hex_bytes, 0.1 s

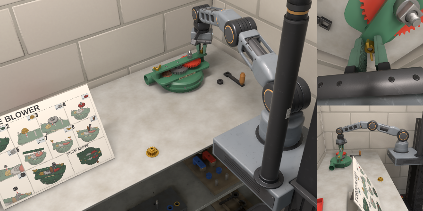R 143 885 1531, 1 100 1, -97 0 25, 17. Base. Camera 1015, -4 62 78, 100 7 0

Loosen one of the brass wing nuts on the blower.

8008008007FF8026B4787800800800
